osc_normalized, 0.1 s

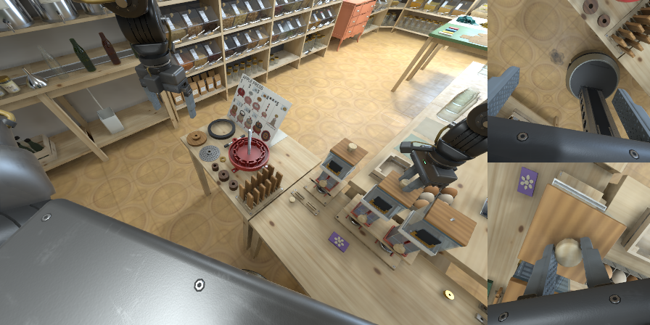R 563 -368 339, 0 0 -100, 99 12 0, 28. L 471 361 509, 0 0 -100, 0 -100 0, 110. Base. Camera 120 24 831, 57 20 -80, 33 -94 0

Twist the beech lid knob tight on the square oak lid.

[0.000, 0.000, 0.000, 0.000, 0.000, -0.273, 0.63, 0.000, 0.000, 0.000, 0.000, 0.000, 0.000, -1.00, 0.000, 0.000, 0.000]
